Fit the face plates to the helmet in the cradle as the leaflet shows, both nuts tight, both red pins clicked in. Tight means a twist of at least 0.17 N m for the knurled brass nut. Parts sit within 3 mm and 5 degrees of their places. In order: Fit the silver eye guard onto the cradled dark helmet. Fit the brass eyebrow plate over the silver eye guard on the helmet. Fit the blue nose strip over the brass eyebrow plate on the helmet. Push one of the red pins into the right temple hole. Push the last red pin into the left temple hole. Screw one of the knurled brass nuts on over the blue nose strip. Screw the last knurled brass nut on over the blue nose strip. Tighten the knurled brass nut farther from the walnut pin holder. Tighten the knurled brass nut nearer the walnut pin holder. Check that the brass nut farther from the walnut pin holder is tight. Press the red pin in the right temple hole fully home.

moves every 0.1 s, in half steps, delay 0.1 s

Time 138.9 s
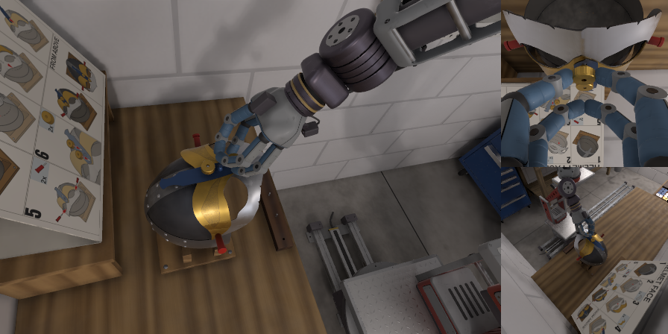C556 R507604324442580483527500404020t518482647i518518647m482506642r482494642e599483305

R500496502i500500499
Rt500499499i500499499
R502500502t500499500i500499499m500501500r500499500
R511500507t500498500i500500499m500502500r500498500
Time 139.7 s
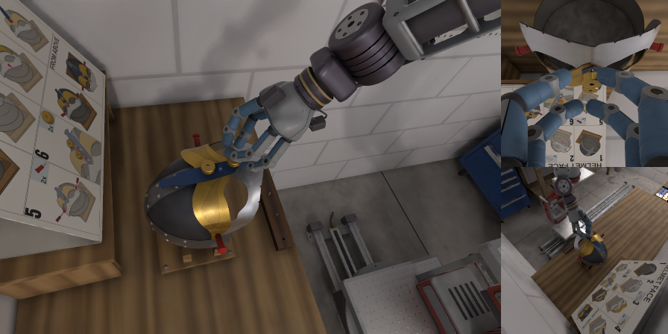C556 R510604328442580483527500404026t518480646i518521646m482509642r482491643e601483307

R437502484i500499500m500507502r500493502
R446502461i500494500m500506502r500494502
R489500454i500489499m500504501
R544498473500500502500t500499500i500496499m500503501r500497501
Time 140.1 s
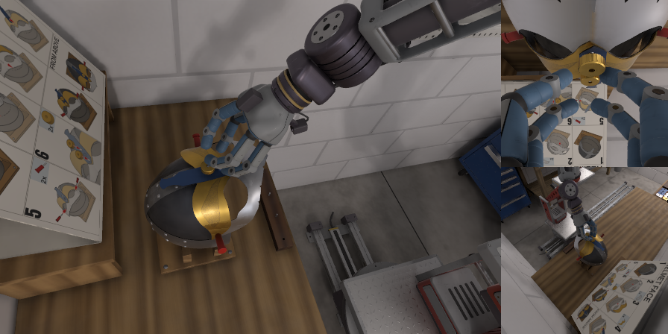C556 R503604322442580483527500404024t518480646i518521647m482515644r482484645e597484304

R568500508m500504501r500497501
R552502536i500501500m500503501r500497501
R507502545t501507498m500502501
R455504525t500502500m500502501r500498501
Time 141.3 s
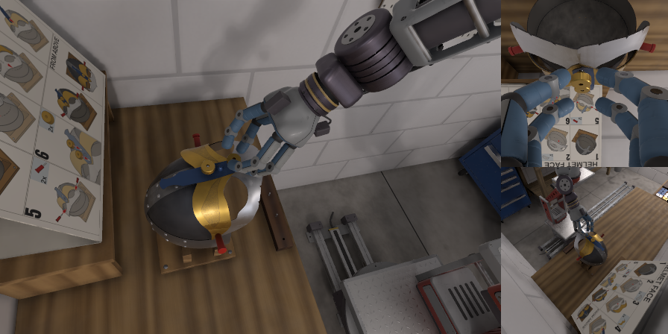C556 R511604327441579483528500404024t518480647i518520646m482520646r482480647e601482307

R432500492t501500500
R446500463t500499500i500496500
R489500456i500491499
R543498475i500497500
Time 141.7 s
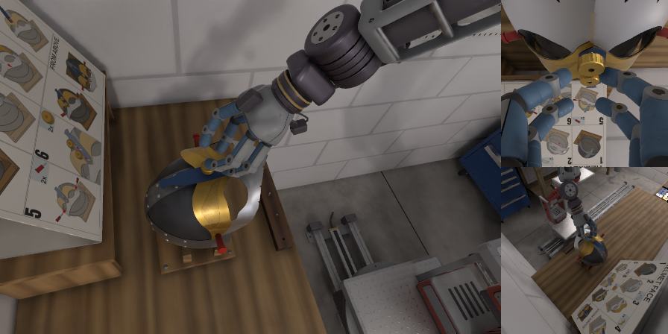C556 R503604322442579483528500404026t519480646i518521647m482520646r482479647e597484304

R568500508
R552500536
R509500545t500507499
R456504527t500502500
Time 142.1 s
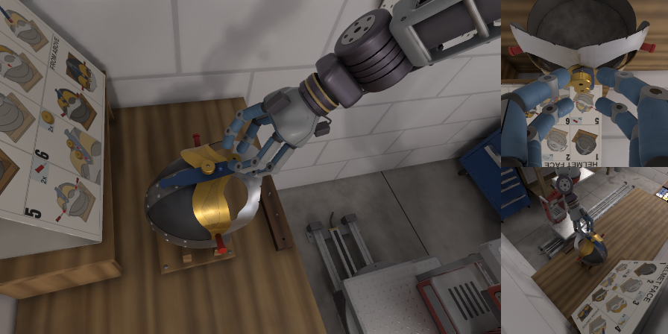C556 R511604327441579483527500404025t518479647i518520647m482520646r482480647e601482307

R431502492
R446500463
R489500454i500490498
R544496473i500496499
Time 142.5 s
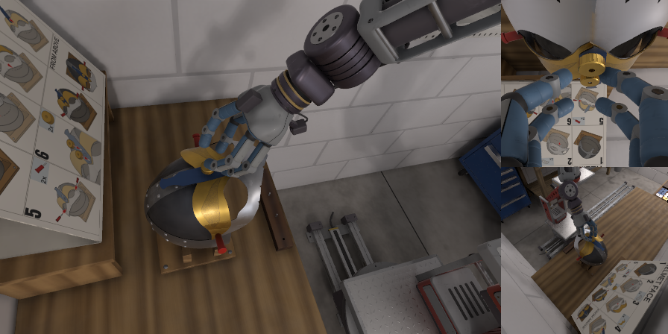C556 R503604322442579483528500404025t518480647i518521647m482520646r482479647e597484304

R568500508i500499500
R552502538
R509500545t501507498i500501500
R457502525t500502499
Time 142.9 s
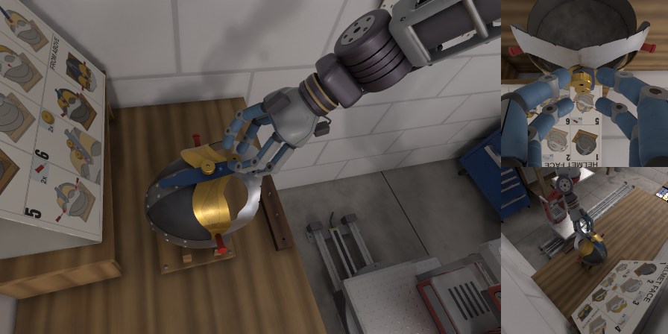C556 R510604327441579483528500404024t518480647i518520647m482520646r482479647e601482307

R432500492
R446500463t500499500i500495499
R489500454i500490498
R544496473i500496499
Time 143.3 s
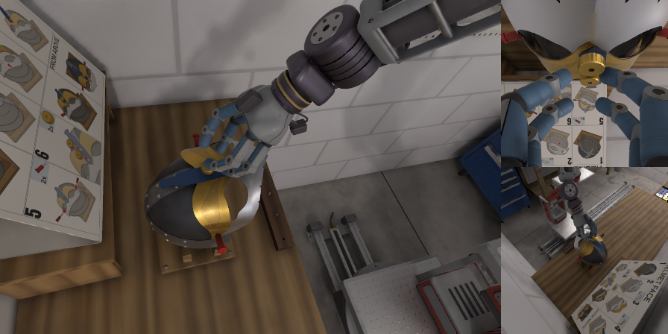C556 R502604322442579483528500404025t518480646i518521646m482520646r482479647e597484304

R568500508i500499500
R552502538
R509502545t500507498
R457504525
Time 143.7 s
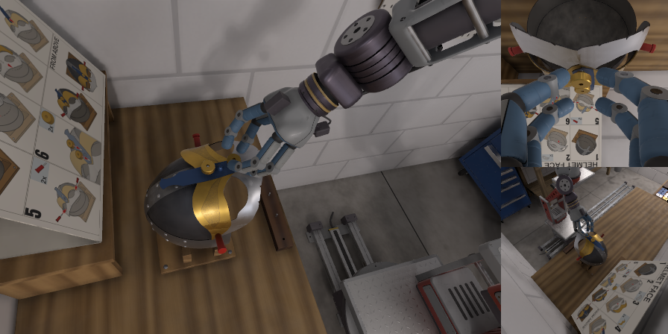C556 R511604327441579483528500404025t518479646i518520646m482520646r482479647e601482307

R432500492t500501500
R446500463
R489500456i500491499
R543496475
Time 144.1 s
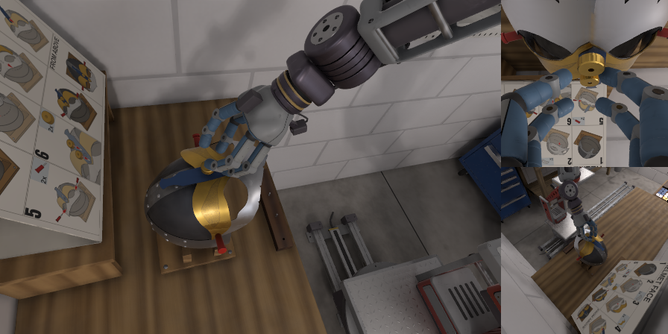C556 R502604322442579483528500404025t518480646i518521647m482520646r482479647e597485304

R566500506i500499500
R536502518
R488502515t501507498i500501500
R471502511
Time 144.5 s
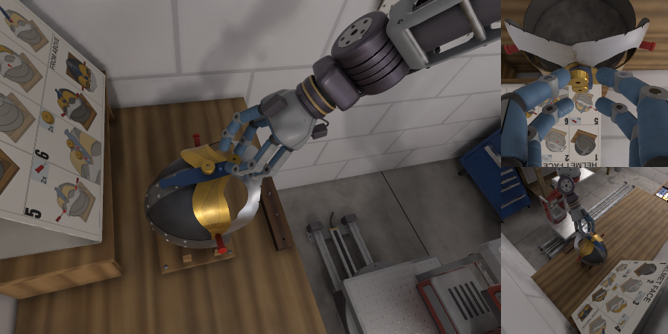C556 R508604324441579483528500404025t519479647i518520647m482520646r482479647e600483305

Rt500501500
hold
hold
R511500507t500499500
R522500515
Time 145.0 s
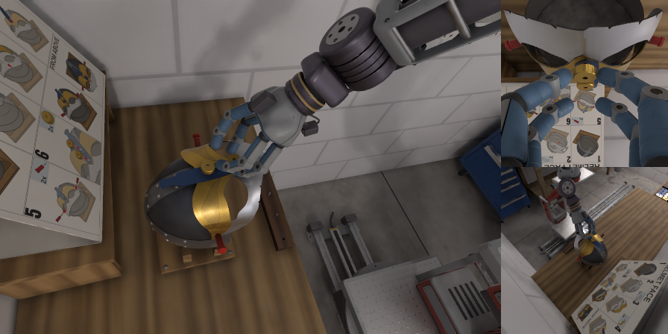C556 R507604325442579483528500404025t519480646i518521647m482520646r482479647e599483306

R523500523i500499500
R508502521
R467502504
R436500482
